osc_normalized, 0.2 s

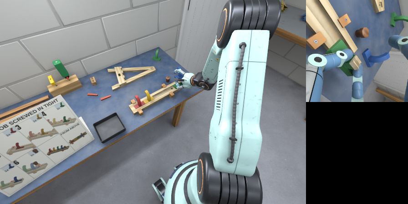R 480 -289 115, 74 1 -68, 38 -83 40, 49, tips 0 -17 146, 54 31 147, -14 10 146. Base. Camera 34 173 760, 49 -30 -82, -51 -86 0

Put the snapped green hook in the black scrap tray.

[-0.037, 0.282, 0.065, 0.018, 0.009, 0.073, 0.52, 0.000, 0.000, 0.000, 0.000, 0.000, 0.000, 0.000, 0.000, 0.000, 0.000, 0.000, 0.000]
